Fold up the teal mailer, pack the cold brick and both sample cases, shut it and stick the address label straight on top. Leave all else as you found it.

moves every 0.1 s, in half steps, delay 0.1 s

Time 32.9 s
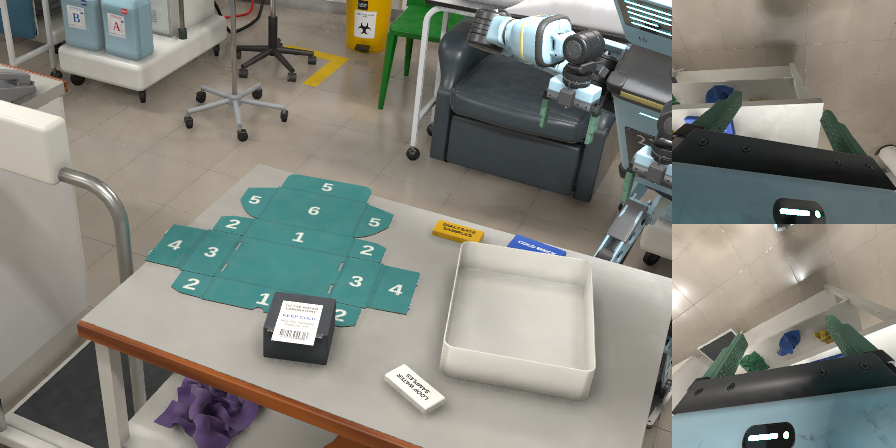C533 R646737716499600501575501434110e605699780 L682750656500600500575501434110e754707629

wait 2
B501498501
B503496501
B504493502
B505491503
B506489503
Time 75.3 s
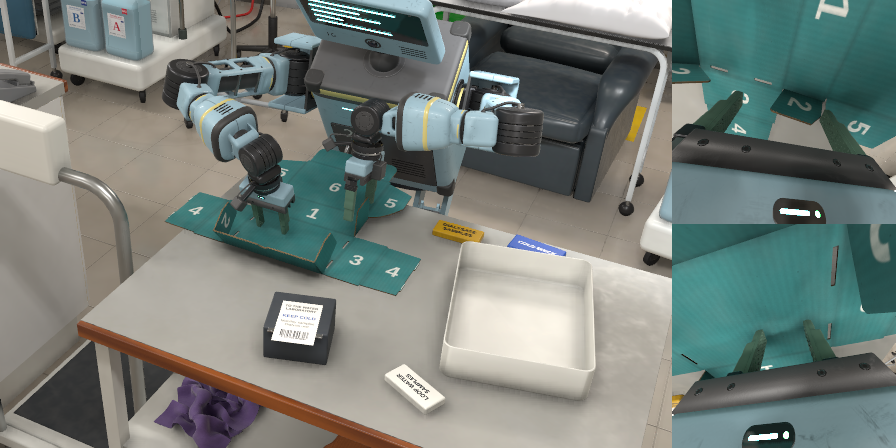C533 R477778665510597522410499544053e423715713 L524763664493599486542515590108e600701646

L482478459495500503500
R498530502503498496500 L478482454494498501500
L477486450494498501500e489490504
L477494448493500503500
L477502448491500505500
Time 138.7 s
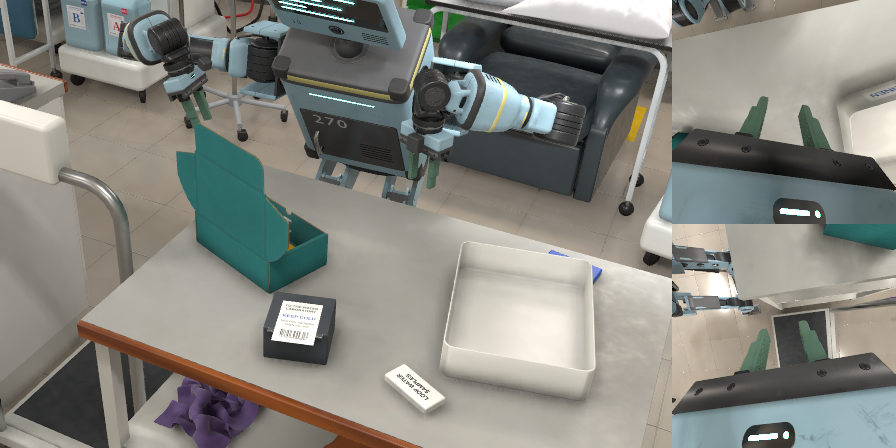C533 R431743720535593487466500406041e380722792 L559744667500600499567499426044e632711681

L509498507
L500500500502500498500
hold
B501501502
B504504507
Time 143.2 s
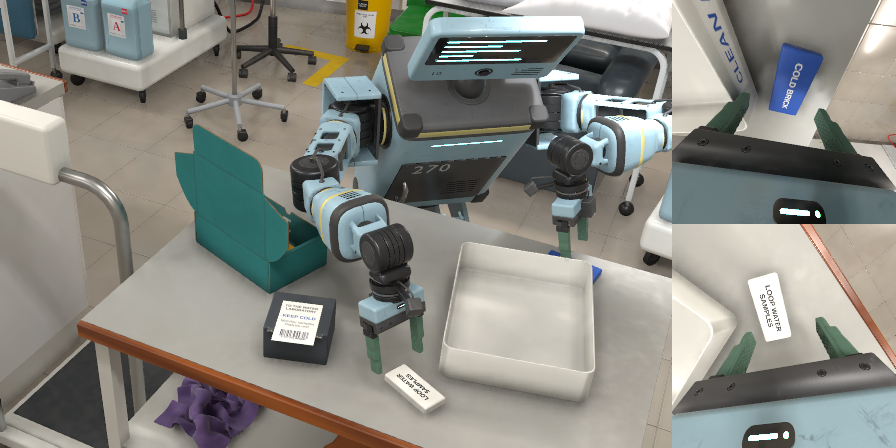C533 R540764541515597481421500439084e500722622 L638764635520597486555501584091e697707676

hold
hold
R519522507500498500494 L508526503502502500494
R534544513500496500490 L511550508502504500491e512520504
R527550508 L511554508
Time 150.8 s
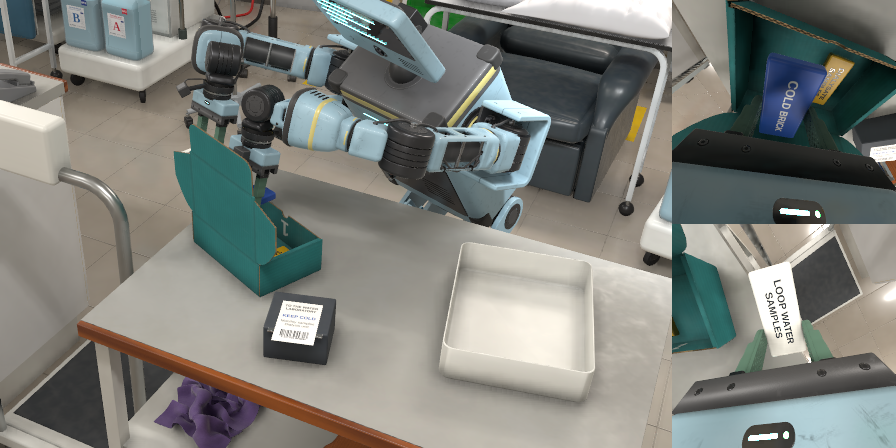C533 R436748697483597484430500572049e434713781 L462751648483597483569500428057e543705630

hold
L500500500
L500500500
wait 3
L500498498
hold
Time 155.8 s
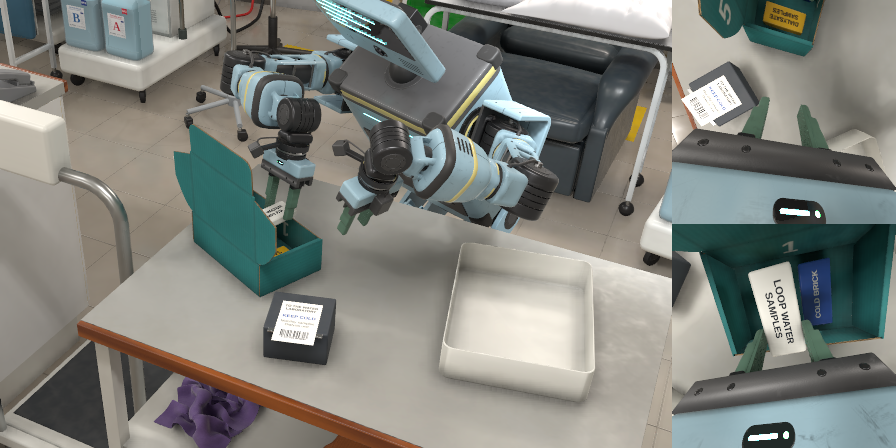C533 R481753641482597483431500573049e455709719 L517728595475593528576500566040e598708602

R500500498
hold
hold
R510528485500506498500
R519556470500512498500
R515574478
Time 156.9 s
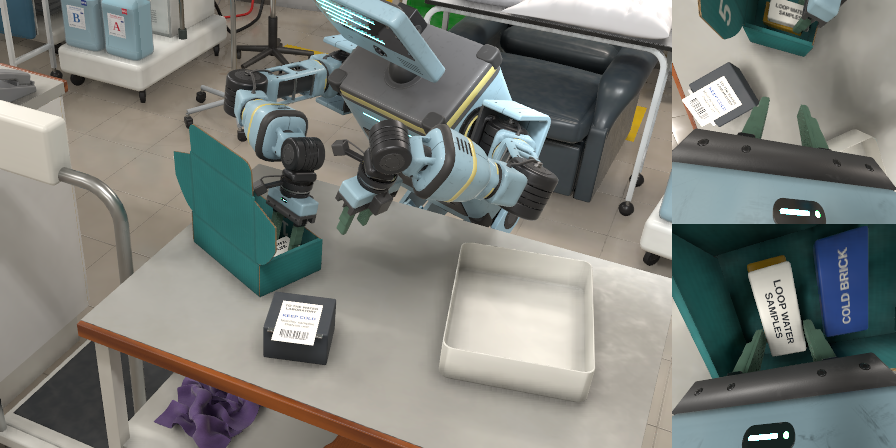C533 R483773636482597485435500576060e457719714 L517728595475593528576500565040e598708602

hold
R500494500
R500460500
R500424500500500500503
R500408500
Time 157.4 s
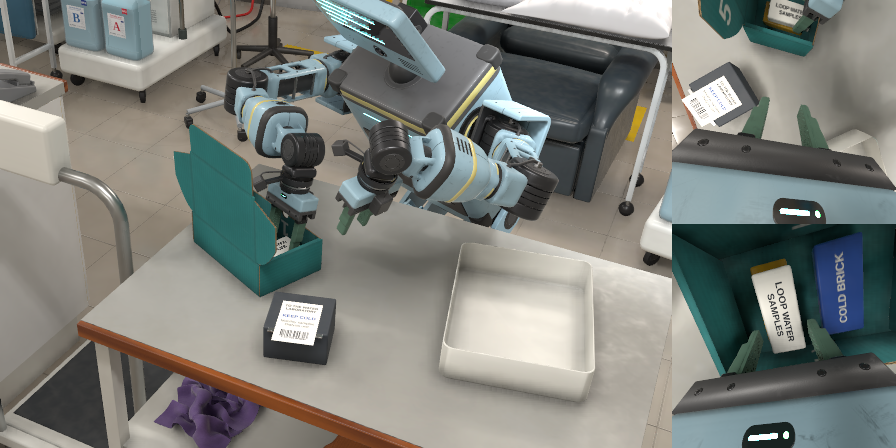C533 R483768636482597484435500576065e458718714 L517728595475593528576500565040e598708602

R500414500e511448506
R500446500e507466505
hold
R500500500
hold
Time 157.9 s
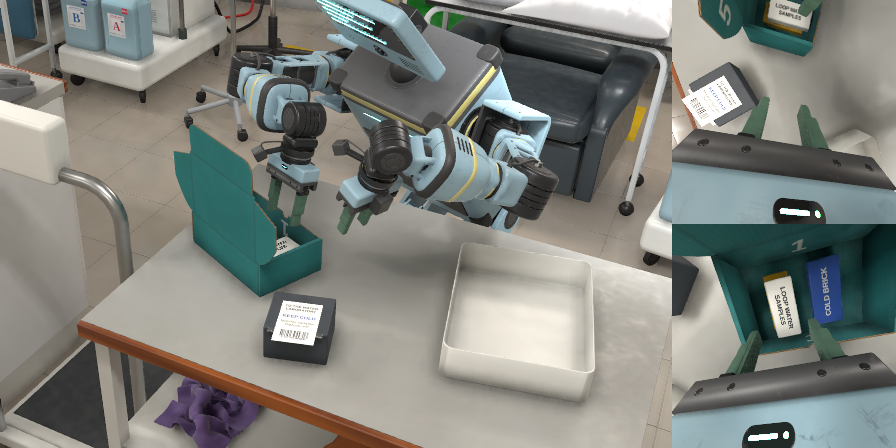C533 R483753636482597485435500576066e460708715 L517728595475593528576500565040e598708602

R497498506498498500500 L494500499
R475486533498480498500 L460494496505502505500
R452476564497460493500 L420490494513502510503
R440472576495452491500 L402492493514502512500
R442470574495452493500 L402496492514504512500
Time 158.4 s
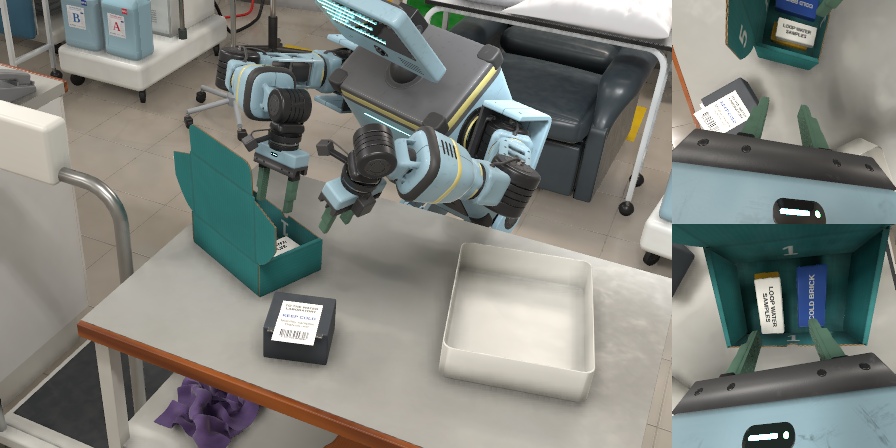C533 R476749645489597480421504562066e452708724 L505726594471589534576500565043e589708603

R449470569495456495500 L417504488514504512500
R454474564493460495500 L433516488511502510500
R455476560493462495500 L445524486509500509500
R450474561490460497497 L457522488507500507500
R435466569486450498500 L477512493503500505500
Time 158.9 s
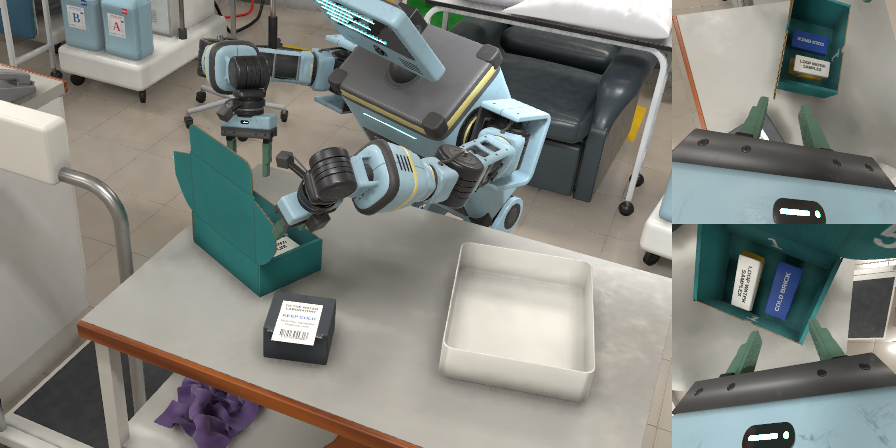C533 R462742663504596472404511525066e438712748 L486730591464582545578500563043e564709612

R419458569482440497491
R404450548478436499500
R398452521476438500490
R398460493475446502500 L500502498
R407470476475452504500
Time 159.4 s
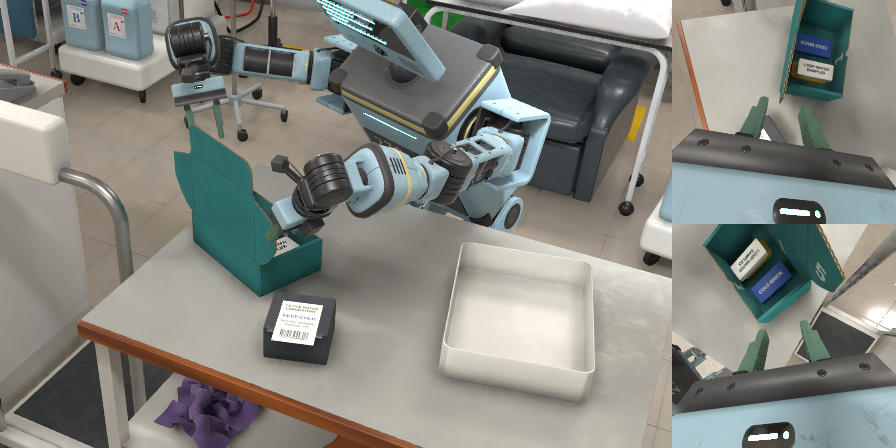C533 R438730676525589461406513469045e433718766 L484731591463581546578500563043e559709615

R424494456475454504500
R441522435475456506500
R466528444481470505500
R488516474
hold
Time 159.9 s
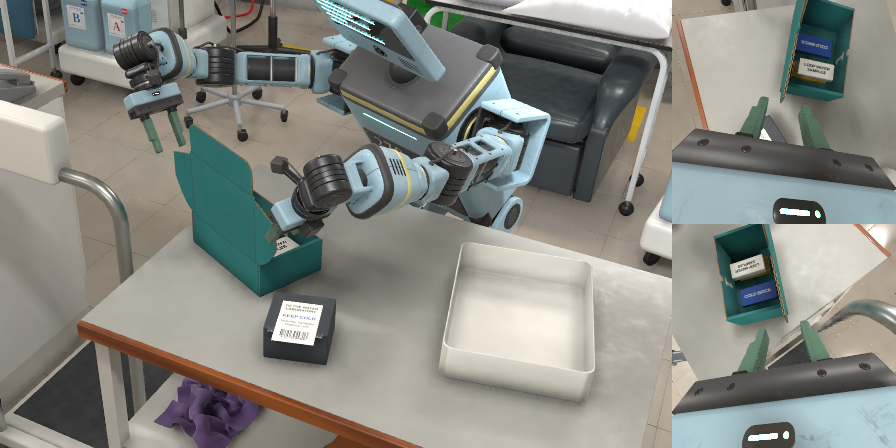C533 R422731664538581455423501436045e436719751 L484731590463581546578500563043e560709615

R502500500500500502500
hold
hold
hold
R514516488500500500493 L493518509500500500494
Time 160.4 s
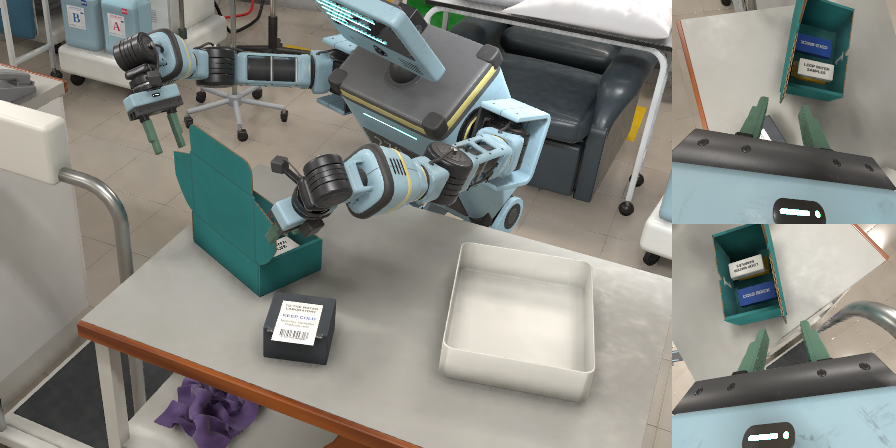C533 R422731664538581455423500436045e436719751 L484731591463581546578500563043e560709615

R526532476500498500485e500514500 L485536520500498500487
R527544470 L480546523
R522542475e499512496 L483540522e514518488
R512526486e501514496 L488522514
hold
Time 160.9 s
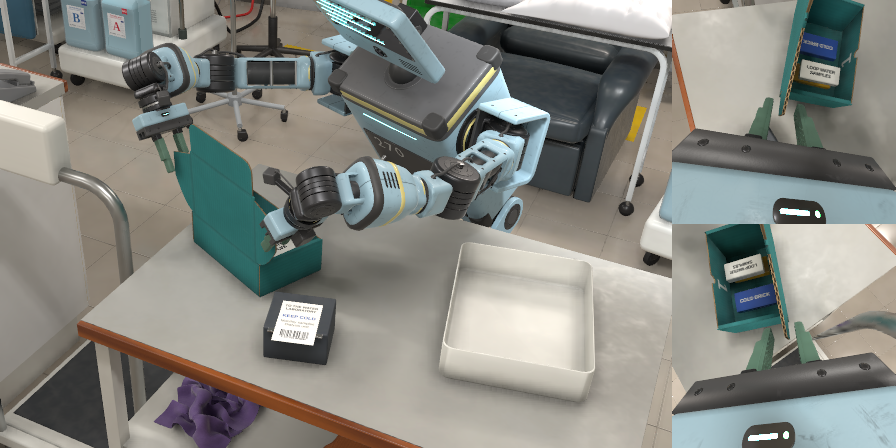C533 R428740658538581455424500436030e436723750 L480740596463581545577500563030e564714611

hold
R500500500500500500470 L502500498500500500470
hold
L500500500
R500500500
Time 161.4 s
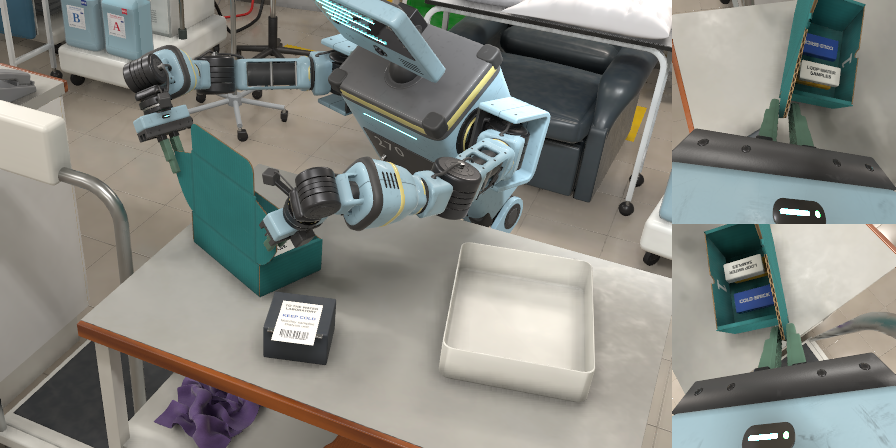C533 R428741658538581455423500436003e436724750 L480740596463581545577500563008e564715611

hold
hold
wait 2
R506500503500514500500 L503500505500486498500
R513500508500528500500 L509500509500472498500
R521500511500540500500 L514502516500460500500
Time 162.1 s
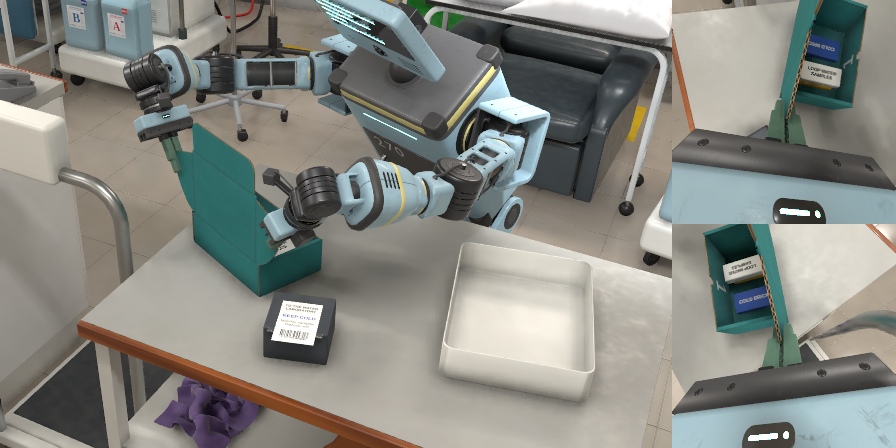C533 R428741658537581455423500437002e435724752 L480740596462581545576500564002e567715609

R525500512500548500500 L515502520500450500500
R529502508500556500500 L515502524500444498500
R531502507500564498500 L512502528500436498500
R534502503500566498500 L509502532500434500500e557466496
R535504499500564500500 L507502533500434500500e540456504
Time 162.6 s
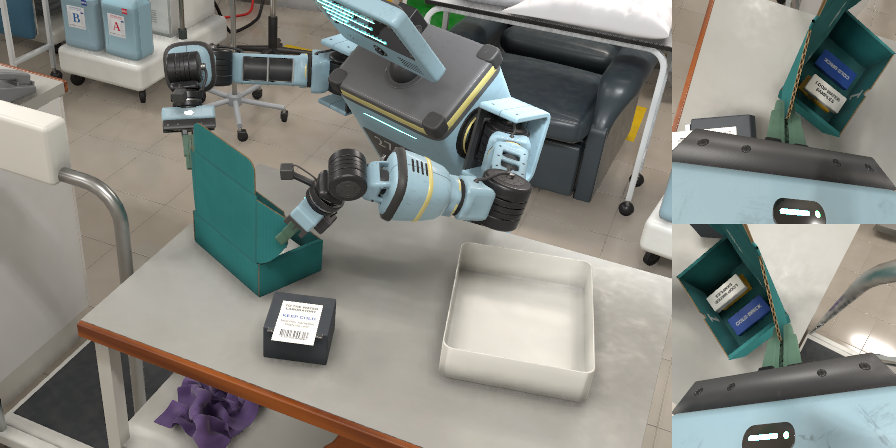C533 R434741661509580441401500484002e432725766 L484740601444581520534501594002e589715602

R533504497500562500500 L503502535500436502500
R531506493498562500500 L499502532500438502500
R530506488498562500500e509472453 L495504532500438502500
R530508486498564500500 L493504533499436504500e459472514
R529510484494566501500 L491506533497436508500e445476518
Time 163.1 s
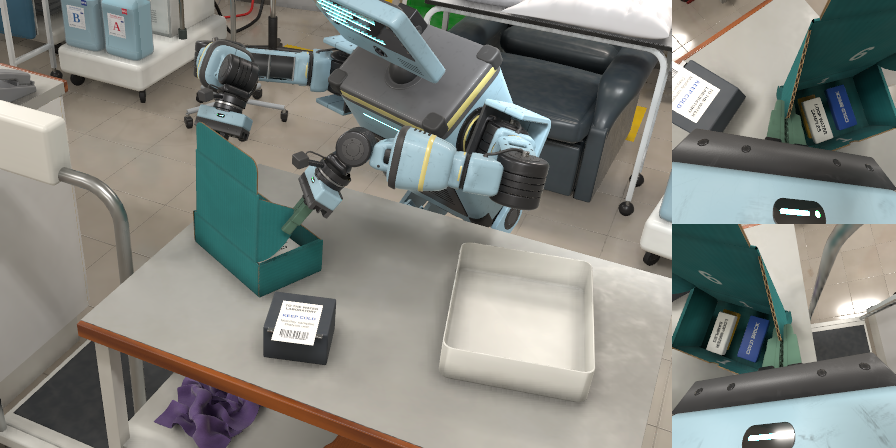C533 R443741660472578445410498544002e433719762 L485741610441579482473501596002e593704604

R527512484491560503500 L489508531496440512500e440476521
R522514485487552506500 L490510527494450515500
R519520493482538510500 L496514524489464519500
R518524499480524515500 L503518519486476524500
R515528506479512521500 L508522515480488525500
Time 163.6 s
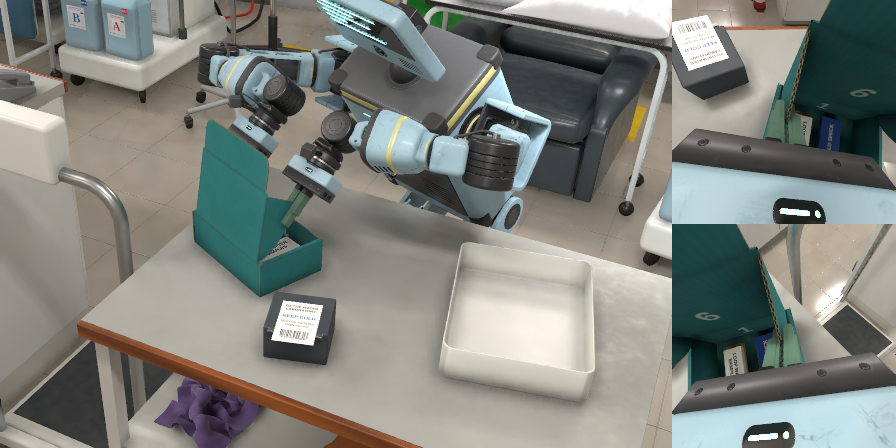C533 R450743657440568458444502583002e438715744 L484743618448569450429498571002e580699609

R513532510478504525500e501510494 L510526512478496527500e492510499
R511532510480500523500e502494498 L511526510476502525500e495524493
R509530509483498520500e505486497 L509524507479504521500e493534491
R505520505490498511500e503492496 L503514505488504512500e495522495
Le498506500
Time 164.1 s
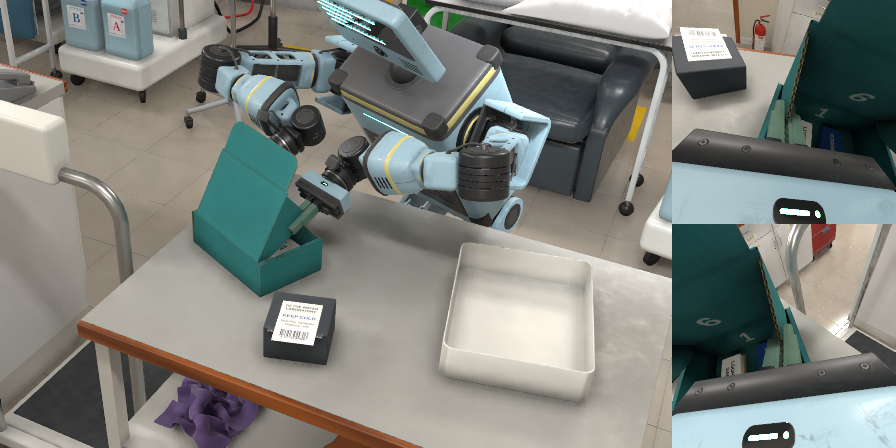C533 R454749660425540448446507584002e439716742 L487749621435541436428493569002e578705607

R500506500 L498502500
hold
R500500500500500500500
hold
hold
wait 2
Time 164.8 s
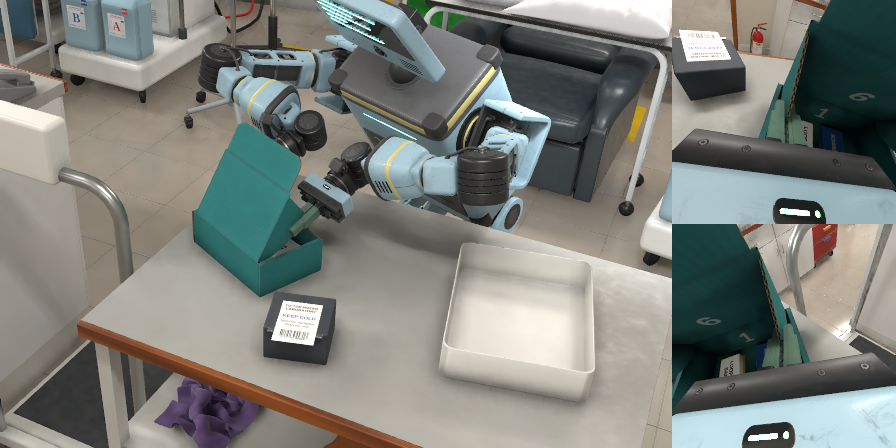C533 R454749660424538447446507584002e439715742 L487750621434539436428493569002e578706607

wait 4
R500500500500500500514
hold
hold
L498502500
R514492512503498496500e506478501
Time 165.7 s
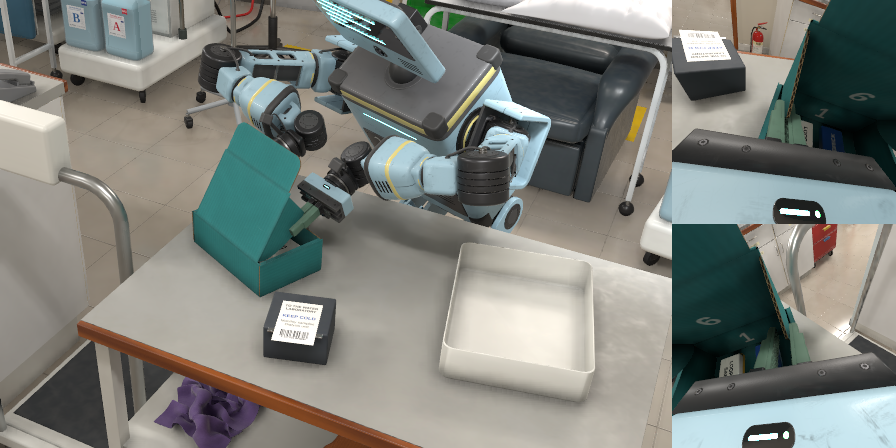C533 R454749660424538448446507584016e440715742 L487750621434539436428493569002e578706607

R540478532507496495500e514434504 L498502500500500500500
R537460548520486491504e506416541
R508444554537470479500e489434601
R484434550550458475506e481456631
R474432537552452479500e489472612
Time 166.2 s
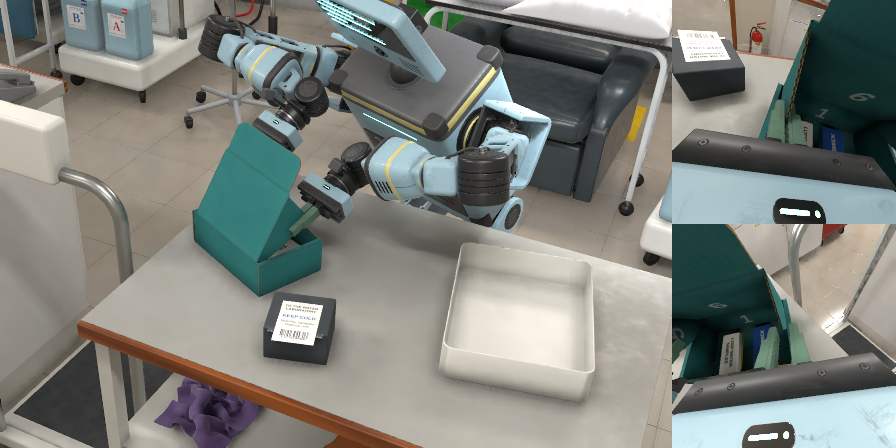C533 R459739671438557447434497575016e440701752 L487750621434539436429493570002e578706607

R472432514548450487509 L503502496498504498500
R467436491549448497500 L507502491493518493500
R459438474550446503500 L510502487488526488500
R457442461549442507500e512488443 L510502485486530488500
R466448457547440509503e517490424 L510502487489526490500
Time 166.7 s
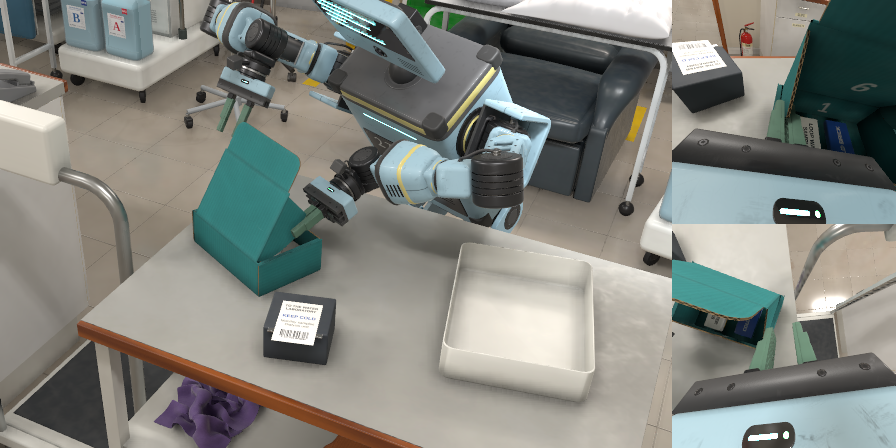C533 R449721670466584459407476529025e440694765 L488750620427539443439502579002e585706605

R485462451545438507500 L507502493495512493500
R511472443542436504500 L505502497496504497500
R536486437540436500500
R550496437537438497500
R549500441531442497500
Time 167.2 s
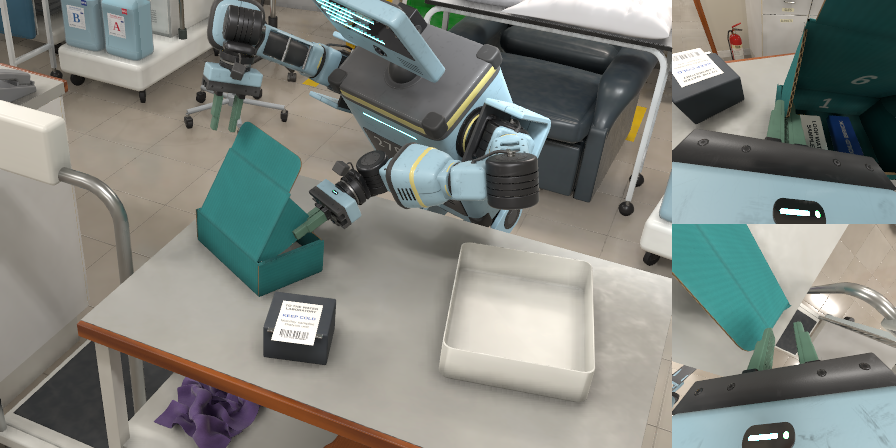C533 R452714656483597482411477461028e449690740 L489750619424539449446506584002e591705604

R539500455521454495503
R520500477510476498500
hold
hold
hold
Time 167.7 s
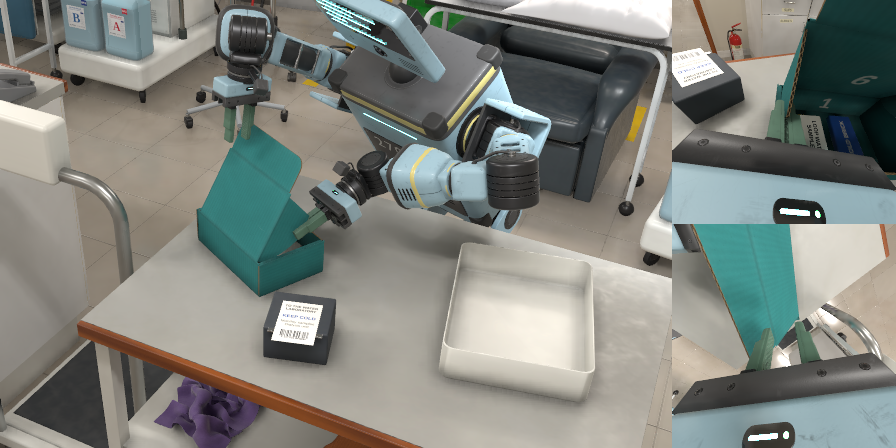C533 R459714648489599491425486436031e460690724 L489750619424539449446506584002e592705604

hold
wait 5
R513512510503500496511
R526524518505500493527
R526536516510500487500
R519544511515500484519
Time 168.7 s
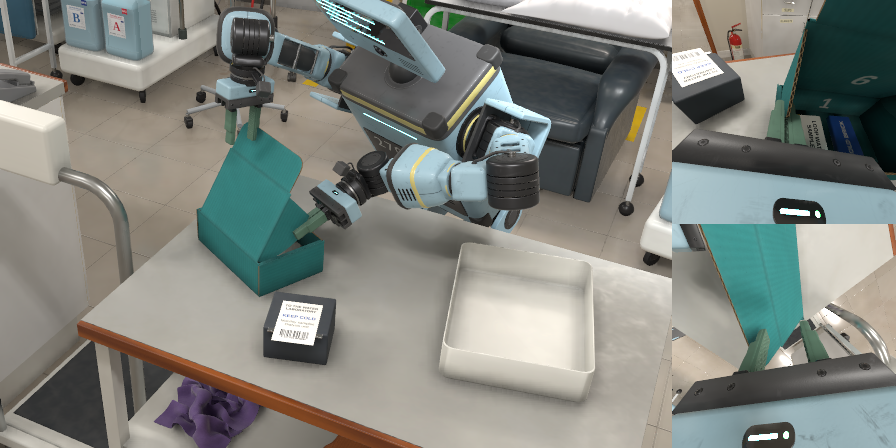C533 R462716650492599493424489436050e458691726 L489750619423539449447506584002e592706604

R511554506517500480500
R506556503517500480505e499528482
R498558500517500480500e505518482 L499500496
R494554497515500484485e507516483
R491548495505500497500e494516497
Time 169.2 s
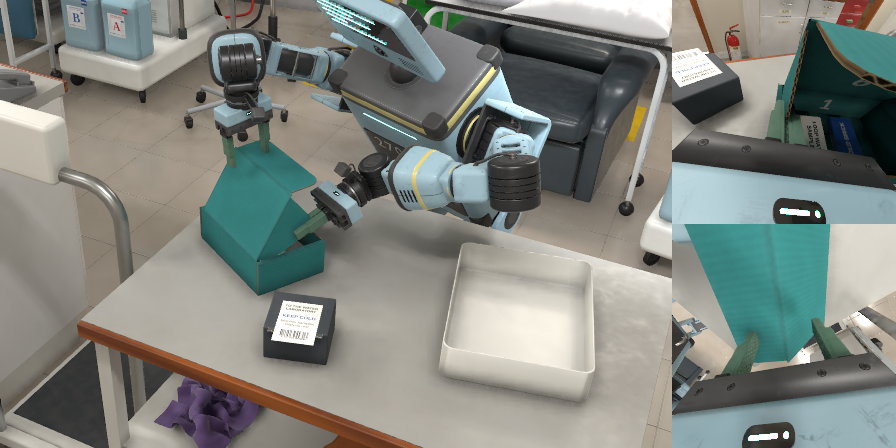C533 R465728652510599508424513436074e458697722 L489750619422538450448505585002e592706603

R489540494492500511479e479510517
R489530492480500525500e472494536
R487522490473500532500
R491516493480500523500
hold
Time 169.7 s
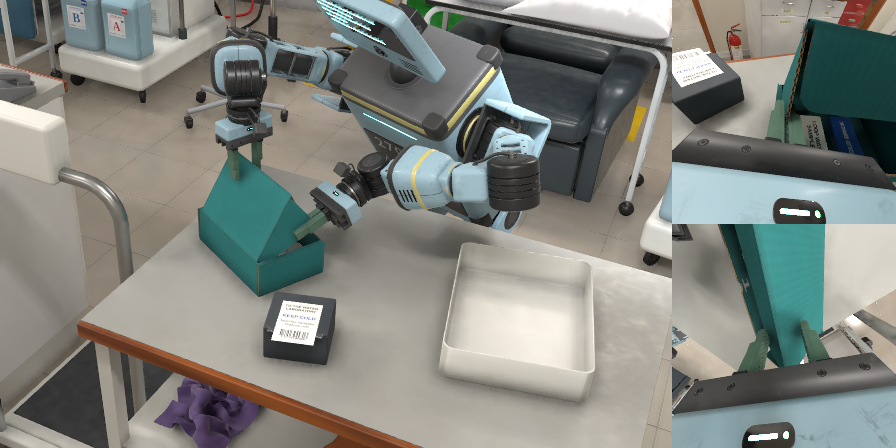C533 R463736650501600501423502436044e454698727 L489750618423539449447505584002e592706604

hold
hold
L500500500496500497511
hold
R496504497498500502497
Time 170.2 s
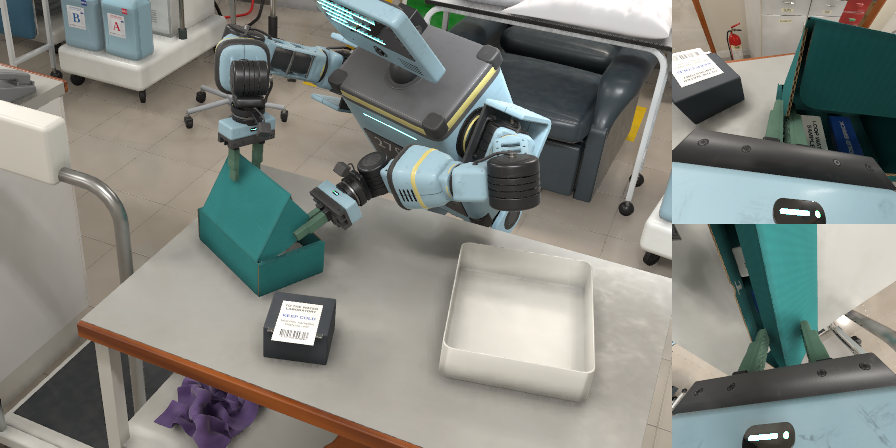C533 R462737650495600495423493436044e453697728 L489750618423539449447506584012e592706604

R496504499498500500509
R498504500500498500500 L515494508502498500500
L541478526504496501500e520482503
L564468520513500494505e564476502
L577470487526510486500e627486503
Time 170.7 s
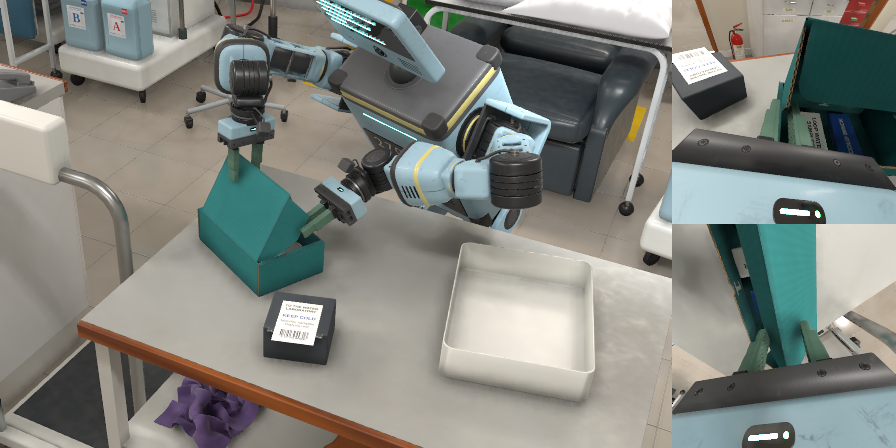C533 R462737650495600495424492436044e453697729 L493748621424540448446506584013e594704604

L577474461535518479504e655514505
L560476450535522479500e628540507
L544476448533524481504e590546507
L535482444532524478500e550540503
L529484440532526478500e518532499
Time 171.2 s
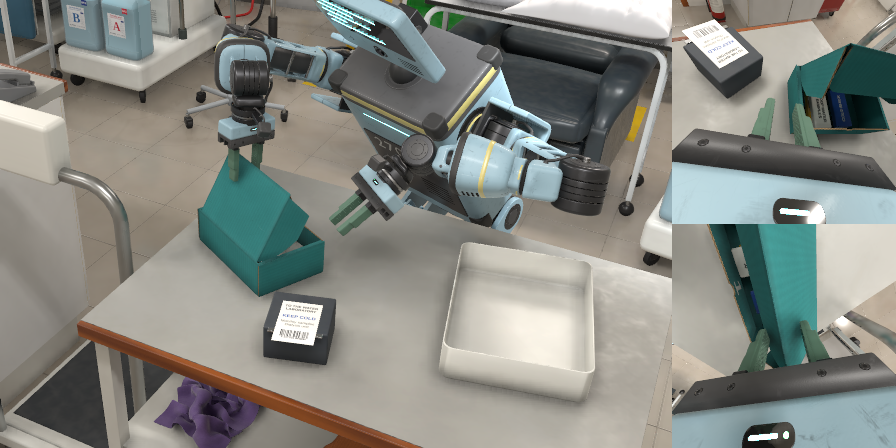C533 R462737650494600494424492436044e453697729 L511740612427564474459489590026e626709605

R500506500500500502500 L528484437531528480504e501528494
R501510504495500507500 L527482439531528482500e487510494
R507516509490500515500 L521486455524522487500e482498495
R512524512485502520500 L509492481511512494500e486500496
R516530515480502523500
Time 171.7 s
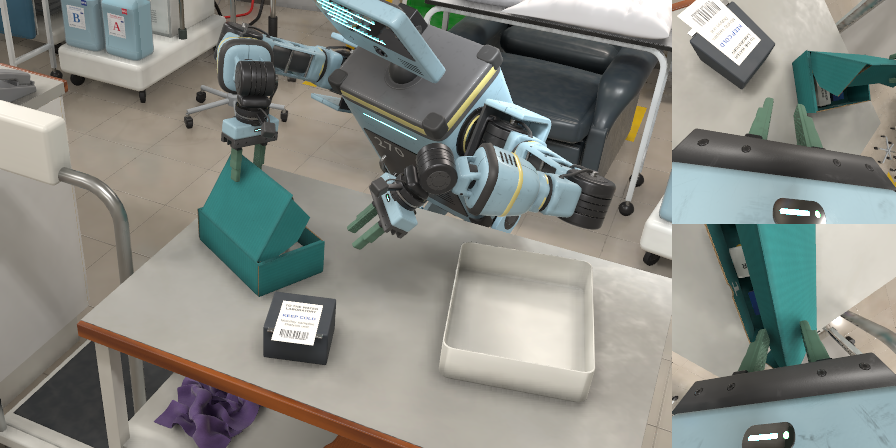C533 R463738650489599490424485436044e451697731 L518735596437577510477469592030e626714604

R516534516478500527500
R514536516477500529500 L498502500
R514536514478500527500
R512538512480500525500
R510536512480500525500
